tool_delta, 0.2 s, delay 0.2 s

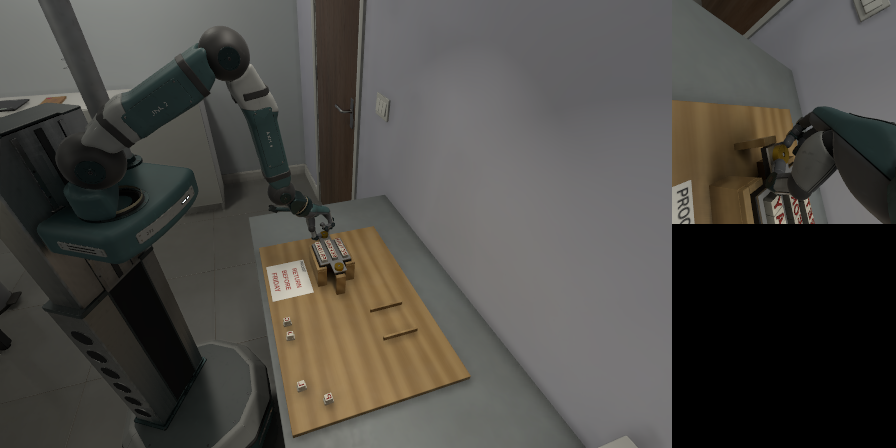R -31 674 813, 27 94 -22, 64 0 77, 11, tips 17 27 106, 19 64 107, 6 44 72. Base. Camera 773, 0 61 79, 100 -1 0

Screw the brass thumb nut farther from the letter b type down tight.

R501500500503509510489t502521490i503479489m500500496 B500500500
